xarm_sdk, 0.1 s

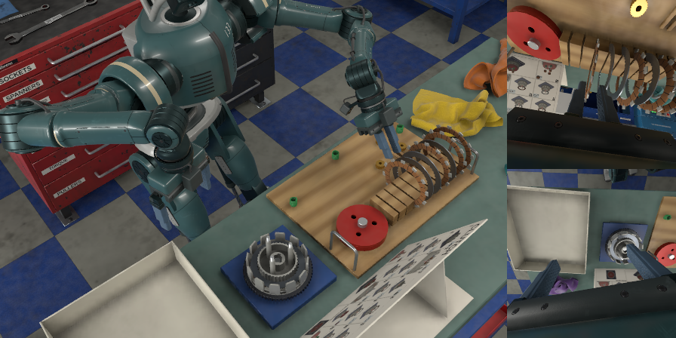R 360 -389 1187, 0 0 -100, 0 100 0, 110. L 578 108 1018, 57 -15 -80, 26 97 0, 20. Base. Camera 902 -828 2032, -43 51 -74, 81 59 -6
right.set_servo_cartesian([360.2, -389.2, 1186.9, 179.9, 0.0, 180.0])
right.set_gripper_position(850)
left.set_servo_cartesian([577.7, 107.9, 1018.4, 179.8, 36.4, 164.8])
left.set_gripper_position(151)
base.move(0.0, 0.0, 0.0)

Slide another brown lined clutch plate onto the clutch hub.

right.set_servo_cartesian([360.3, -389.1, 1187.0, 179.9, 0.0, 180.0])
left.set_servo_cartesian([580.3, 106.6, 1015.0, 179.9, 36.4, 164.9])
base.move(0.0, 0.1, 0.0)
